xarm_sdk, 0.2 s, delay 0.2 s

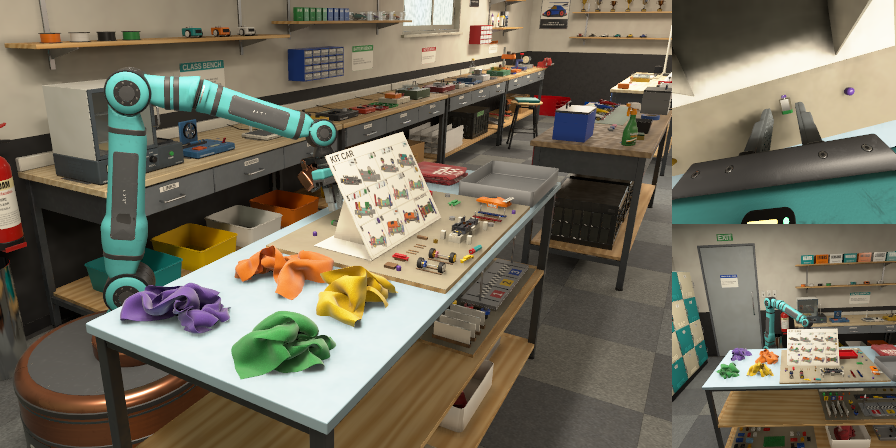R 699 2 76, 18 -18 -97, -70 -71 0, 32. Base. Camera 480 -1678 618, 12 93 -33, 99 -13 0
arm.set_servo_cartesian([698.9, 1.8, 75.6, 179.9, -14.8, -44.5])
arm.set_gripper_position(244)
base.move(0.0, 0.0, 0.0)

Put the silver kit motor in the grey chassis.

arm.set_servo_cartesian([698.3, 1.9, 62.4, 180.0, -14.7, -44.6])
